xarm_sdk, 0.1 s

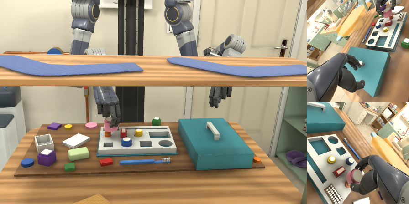R 505 -93 101, 0 -1 -100, 92 38 0, 42, tips 15 18 124, 24 74 125, 6 74 125, -11 42 56, -22 42 51. L 455 310 152, 0 0 -100, -82 57 0, 40, tips 15 -19 124, 24 -74 125, 6 -74 126, -10 -40 66, -21 -39 59. Base. Camera 1468 -67 541, -93 12 -35, 11 99 4
right.set_servo_cartesian([505.0, -93.1, 101.5, -179.9, 0.3, 112.4])
right.set_gripper_position(368)
right.move_thumb(15.3, 17.6, 124.4)
right.move_index(23.8, 74.0, 125.3)
right.move_middle(5.9, 74.4, 124.9)
right.move_ring(-10.5, 42.4, 55.9)
right.move_little(-22.0, 41.9, 51.0)
left.set_servo_cartesian([454.5, 309.6, 151.9, 179.8, 0.0, -125.0])
left.set_gripper_position(354)
left.move_thumb(15.1, -19.4, 124.4)
left.move_index(24.2, -74.4, 125.4)
left.move_middle(6.4, -74.5, 125.7)
left.move_ring(-9.9, -40.0, 65.7)
left.move_little(-21.1, -39.1, 59.4)
base.move(0.0, 0.0, 0.0)

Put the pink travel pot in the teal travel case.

right.set_servo_cartesian([519.3, -42.7, 101.8, -179.8, 0.3, 106.4])
right.set_gripper_position(236)
right.move_thumb(16.3, 31.5, 122.4)
right.move_index(22.8, 67.0, 124.3)
right.move_middle(5.9, 67.4, 123.9)
right.move_ring(-10.8, 42.7, 55.6)
right.move_little(-21.6, 41.9, 51.0)
left.set_servo_cartesian([454.5, 309.4, 151.9, 179.8, -0.1, -125.0])
left.set_gripper_position(355)
left.move_thumb(15.1, -18.9, 124.4)
left.move_index(24.2, -74.9, 125.4)
left.move_middle(6.4, -74.9, 125.7)
left.move_ring(-10.0, -39.5, 64.9)
left.move_little(-21.6, -39.1, 59.5)
base.move(0.1, 0.1, 0.0)
